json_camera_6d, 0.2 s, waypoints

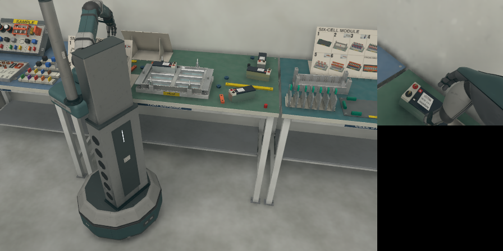R -561 -650 2390, -13 76 64, 18 -62 77, 69, tips 15 5 125, 21 88 126, 4 89 125. Base. Camera 1947, -1 -78 -63
{"arm": {"position": [-0.561, -0.650, 2.390], "rotation": [-0.976, -0.212, 0.054, 0.177, -0.616, 0.768], "gripper": 0.069, "thumb": [0.015, 0.005, 0.125], "index": [0.021, 0.088, 0.126], "middle": [0.004, 0.089, 0.125]}, "base": [0.000, 0.000, 0.000]}

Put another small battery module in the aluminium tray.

{"arm": {"position": [-0.560, -0.648, 2.392], "rotation": [-0.976, -0.211, 0.054, 0.176, -0.617, 0.767], "gripper": 0.069, "thumb": [0.015, 0.005, 0.125], "index": [0.021, 0.089, 0.126], "middle": [0.004, 0.089, 0.125]}, "base": [0.001, 0.000, 0.000]}
